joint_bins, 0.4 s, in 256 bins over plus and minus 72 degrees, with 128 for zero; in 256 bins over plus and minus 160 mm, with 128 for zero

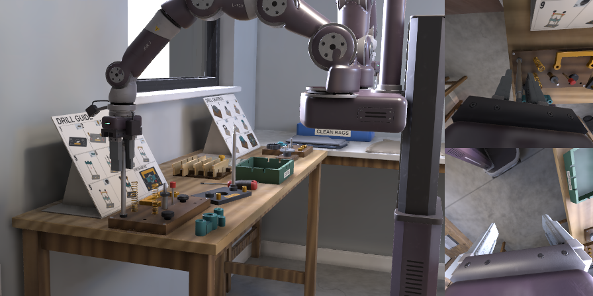R joints 92 0 24 123 0 33 13, 51 -462 306, 0 0 -100, 96 -27 0, 94. L joints 10 55 18 65 0 42 157, 553 275 155, 0 1 -100, -23 -97 -1, 30. Torso joints 871. Base. Camera -136 1480 407, 33 -93 -15, -94 -34 2

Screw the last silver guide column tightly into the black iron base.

128 128 128 128 128 128 128 255 128 128 128 128 128 128 128 1 128 128 128 128
